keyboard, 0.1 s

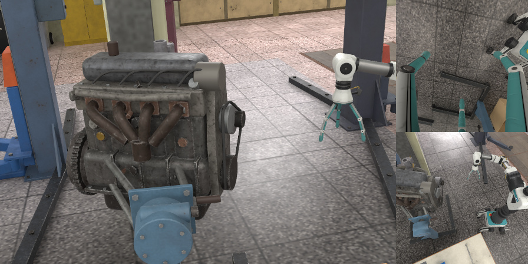R 540 827 1805, 0 100 -1, -13 -1 -99, 175, tips 0 -96 200, 83 48 200, -83 48 200. Camera 1606, -3 40 92, 100 7 0

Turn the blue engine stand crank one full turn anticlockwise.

> a8 r2 s13 k4 j1 x15 thumb 0 5 0 index -4 -3 0 middle 4 -3 0
